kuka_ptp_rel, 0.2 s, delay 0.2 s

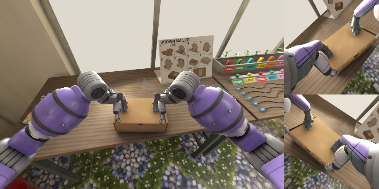R joints 63 32 -44 114 43 -93 45, 460 -77 102, -27 9 -96, 95 21 -25, 59, tips 15 9 124, 21 84 125, 4 82 125, -12 85 121. L joints 62 34 -42 114 44 -92 42, 463 90 102, -27 -8 -96, -94 22 24, 59, tips 15 -10 124, 21 -84 126, 4 -83 125, -12 -85 122. Torso joints 444. Base. Head -1 45. Camera 161 -1 531, 71 -1 -70, -1 -100 0

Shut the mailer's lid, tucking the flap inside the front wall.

R: PTP_REL {A1 1.39, A2 -0.13, A3 0.72, A4 1.04, A5 1.03, A6 -2.02, A7 0.52}
R: GRIP(41.9)
R: SET_thumb({thumb_x 0.1, thumb_y 10.2, thumb_z 0.0})
R: SET_index({index_x 0.1, index_y -10.1, index_z 0.0})
R: SET_middle({middle_x -0.1, middle_y -10.9, middle_z -0.9})
R: SET_ring({ring_x 0.0, ring_y -8.5, ring_z -0.9})
L: PTP_REL {A1 1.88, A2 -0.33, A3 0.70, A4 0.70, A5 1.45, A6 -2.34, A7 0.19}
L: GRIP(49.0)
L: SET_thumb({thumb_x 0.0, thumb_y -4.0, thumb_z 0.0})
L: SET_index({index_x 0.0, index_y 3.7, index_z 0.0})
L: SET_middle({middle_x 0.2, middle_y 4.5, middle_z -0.6})
L: SET_ring({ring_x 0.0, ring_y 4.0, ring_z 0.0})
